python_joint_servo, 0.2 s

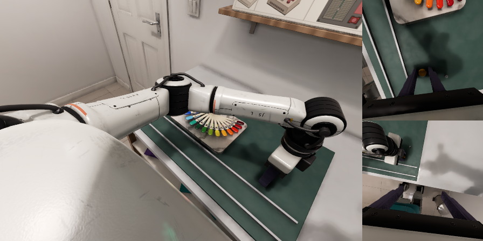R joints 117 42 -79 117 -58 105 -99, 326 -152 301, 0 0 -100, 0 -100 0, 128. L joints 71 12 -78 84 -109 96 152, 466 9 27, 0 0 -100, 99 -13 0, 38. Torso joints 391. Base. Camera 128 55 500, 50 48 -72, 69 -73 0
right.servo_j([2.039, 0.727, -1.375, 2.035, -1.012, 1.841, -1.720])
right.gripper.move(0.128)
left.servo_j([1.247, 0.201, -1.359, 1.465, -1.903, 1.670, 2.652])
left.gripper.move(0.038)
torso.move(0.391)
base.move(0.000, 0.000, 0.000)

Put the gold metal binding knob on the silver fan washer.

left.gripper.move(0.000)
